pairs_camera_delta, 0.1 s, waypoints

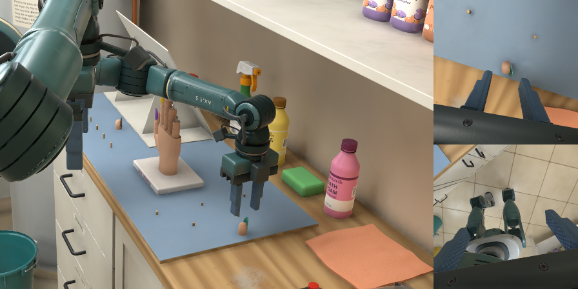R -196 -4 888, -7 90 42, 12 43 -89, 110. L 59 127 1294, -8 90 43, 83 -18 53, 40. Base. Camera 735, 7 -90 -42

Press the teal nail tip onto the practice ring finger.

R: position x=+0 y=+0 z=+0 | L: position x=+0 y=-1 z=+1 rotation rx=+0.0 ry=+0.7 rz=+0.3 | base forward=+0 left=+0 turn_left=+0.0
